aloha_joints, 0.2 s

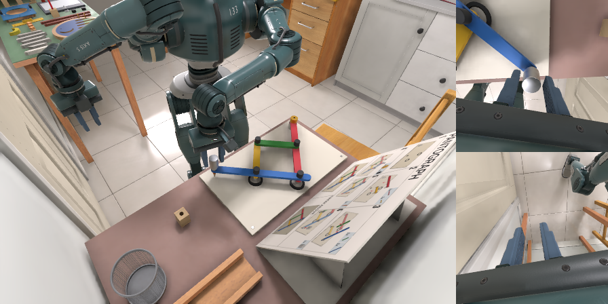R joints 122 -9 102 133 70 65 41, 209 -454 122, 0 0 -100, -37 93 0, 26. L joints 92 -17 -94 54 -86 87 -112, 462 -154 81, 0 0 -100, -3 -100 0, 37. Torso joints 406. Base. Camera 903 -300 634, -61 26 -75, 40 92 0
[1.605, -0.292, -1.641, 0.934, -1.496, 1.527, -1.947, 0.34, 2.127, -0.156, 1.780, 2.329, 1.219, 1.128, 0.722, 0.24, 0.406, 0.000, 0.000, 0.000]

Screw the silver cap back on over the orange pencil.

[1.610, -0.292, -1.648, 0.933, -1.488, 1.522, -1.493, 0.34, 2.127, -0.156, 1.780, 2.329, 1.219, 1.128, 0.722, 0.24, 0.406, 0.000, 0.000, 0.000]
